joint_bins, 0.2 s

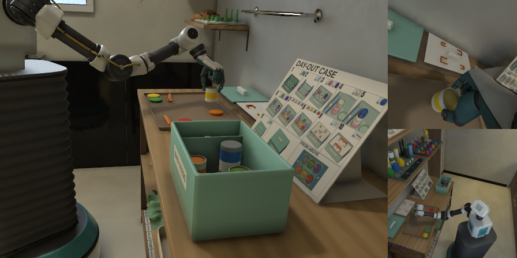R joints 50 18 66 -17 -89 44, 605 -472 876, -7 -4 -100, 52 -86 0, 29, tips 15 16 124, 15 75 125, 6 44 63, -10 42 56, -22 41 51. Torso joints 274. Base. Camera -397 -1381 1186, 66 67 -34, 72 -69 4

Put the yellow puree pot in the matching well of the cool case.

128 146 139 147 122 113 36 128 128 128 128 128 128 128 128 128 128 128 128 128 128 128 128 128 128 128
